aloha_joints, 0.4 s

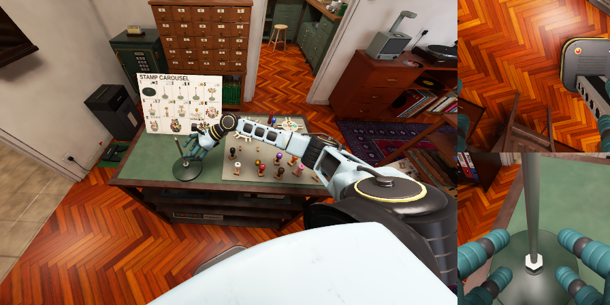R joints 44 40 -55 89 95 -50 39, 540 -53 121, 21 78 -59, 97 -26 0, 38, tips 19 -27 131, 19 27 131, -19 27 131, -19 -27 131. L joints 37 130 -21 113 -53 97 -85, 292 450 398, 0 0 -100, 0 -100 0, 112, tips 19 66 131, 19 -66 131, -19 -66 131, -19 66 131. Torso joints 750. Base. Head -26 52. Camera 120 -32 622, 55 -27 -79, -44 -90 0
[0.651, 2.264, -0.368, 1.975, -0.922, 1.691, -1.482, 1.00, 0.019, 0.066, 0.131, 0.019, -0.066, 0.131, -0.019, -0.066, 0.131, -0.019, 0.066, 0.131, 0.768, 0.693, -0.964, 1.546, 1.666, -0.877, 0.672, 0.34, 0.019, -0.027, 0.131, 0.019, 0.027, 0.131, -0.019, 0.027, 0.131, -0.019, -0.027, 0.131, 0.750, 0.000, 0.000, 0.000, -0.451, 0.916]

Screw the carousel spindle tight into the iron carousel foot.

[0.651, 2.264, -0.369, 1.975, -0.921, 1.691, -1.482, 1.00, 0.019, 0.066, 0.131, 0.019, -0.066, 0.131, -0.019, -0.066, 0.131, -0.019, 0.066, 0.131, 0.708, 0.498, -0.981, 1.282, 1.689, -0.820, 0.442, 0.34, 0.019, -0.027, 0.131, 0.019, 0.028, 0.131, -0.019, 0.027, 0.131, -0.019, -0.027, 0.131, 0.750, 0.000, 0.000, 0.000, -0.450, 0.915]
